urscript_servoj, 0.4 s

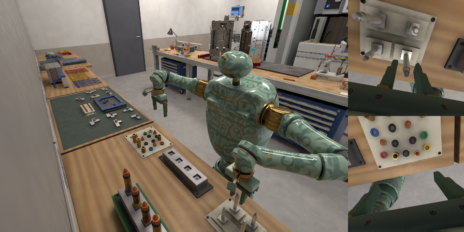R joints 117 75 -85 129 153 -129 102, 371 -321 184, 0 0 -100, 1 -100 0, 110. L joints 107 70 -94 123 129 -110 89, 416 314 93, -1 -1 -100, 1 -100 1, 34. Torso joints 264. Base. Camera 865 565 700, -49 -73 -48, -82 57 -2
servoj([2.0421, 1.3122, -1.4890, 2.2487, 2.6675, -2.2550, 1.7726]) # right
rq_move(0) # right
servoj([1.8692, 1.2253, -1.6462, 2.1425, 2.2477, -1.9180, 1.5455]) # left
rq_move(177) # left
set_torso([0.264])
set_base([0.000, 0.000, 0.0000])

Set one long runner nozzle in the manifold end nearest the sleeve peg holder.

servoj([1.8202, 1.2268, -1.6506, 2.1423, 2.1794, -1.8670, 1.5181]) # left
set_base([0.000, 0.000, 0.0001])
